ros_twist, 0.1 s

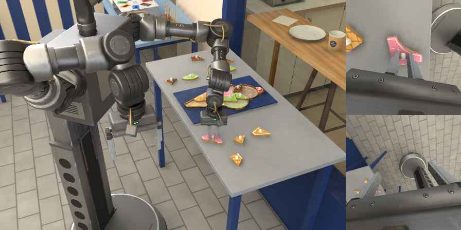R 410 -380 1285, 0 0 -100, -77 -64 0, 110. L 463 208 876, 0 0 -100, -94 -34 0, 20. Base. Camera 778 -1008 1945, -30 73 -61, 93 36 -3

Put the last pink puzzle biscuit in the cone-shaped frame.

right_twist: {linear: {x: 0.000, y: 0.000, z: 0.000}, angular: {x: 0.00, y: 0.00, z: 0.00}}
right_gripper: {position: 0.110}
left_twist: {linear: {x: 0.000, y: 0.000, z: 0.000}, angular: {x: 0.00, y: 0.00, z: 0.00}}
left_gripper: {position: 0.012}
cmd_vel: {linear: {x: 0.000, y: 0.000}, angular: {z: 0.00}}
